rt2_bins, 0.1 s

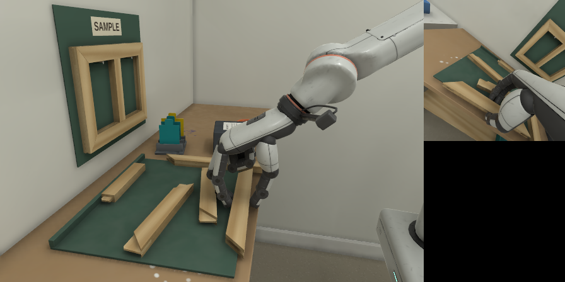R 501 124 829, 3 1 -100, 99 13 3, 32, tips 21 39 176, 34 92 178, 9 92 178, -14 61 79, -31 59 72. Base. Camera 399 649 1148, 29 -89 -35, -95 -31 2

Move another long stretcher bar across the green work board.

0 128 128 129 128 128 128 191 128 126 128 128 130 128 128 130 128 128 128 128 128 128 128 128 128 128
